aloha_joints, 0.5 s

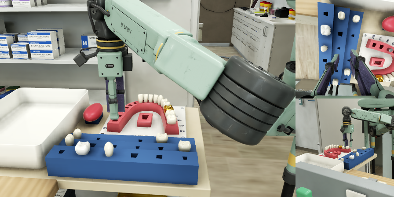R joints -40 109 69 100 67 106 -58, 671 -109 126, 0 0 -100, -15 -99 0, 30. Torso joints 618. Base. Camera 684 502 402, -14 -91 -38, -99 16 -1
[-0.704, 1.909, 1.210, 1.741, 1.161, 1.843, -1.008, 0.25, 0.618, 0.000, 0.000, 0.000]

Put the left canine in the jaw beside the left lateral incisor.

[-0.847, 1.881, 1.263, 1.733, 1.204, 1.811, -0.717, 0.25, 0.619, 0.000, 0.000, 0.000]
